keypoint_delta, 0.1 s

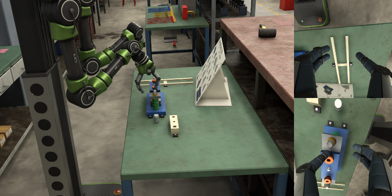R -39 683 1618, 0 100 0, -97 0 -25, 57, tips 0 -41 146, 12 33 147, -12 33 146. L -88 681 2033, 0 100 0, 18 0 98, 65, tips 0 42 145, 12 -40 146, -12 -40 146. Base. Camera 822, -3 41 91, 100 6 0

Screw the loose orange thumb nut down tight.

R482500507493501497505500500t500507500m500500500 L499500500501500505500500496t500500500i500500500m500500500 B500500500
